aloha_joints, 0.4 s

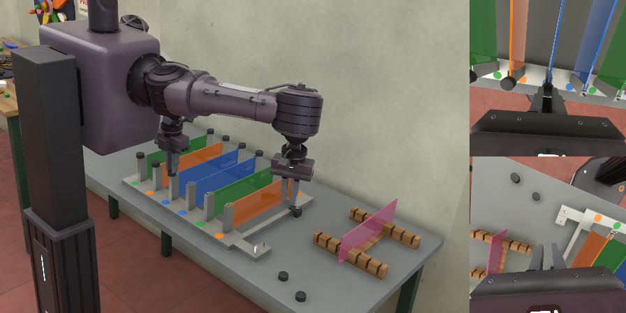R joints 106 77 -120 115 -76 -3 102, 383 -359 181, 0 0 -100, -42 91 0, 16. L joints 89 21 -111 122 -72 -12 13, 305 50 138, 0 0 -100, 8 -100 0, 16. Torso joints 782. Base. Camera -628 -1069 891, 67 61 -44, 69 -72 6
[1.559, 0.374, -1.944, 2.121, -1.251, -0.207, 0.229, 0.15, 1.853, 1.344, -2.094, 2.015, -1.319, -0.054, 1.780, 0.15, 0.782, 0.000, 0.000, 0.000]

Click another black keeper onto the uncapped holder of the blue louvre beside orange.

[1.573, 0.373, -1.961, 2.128, -1.233, -0.202, 0.234, 0.15, 1.859, 1.349, -2.092, 2.021, -1.326, -0.053, 1.782, 0.15, 0.781, 0.000, 0.000, 0.000]
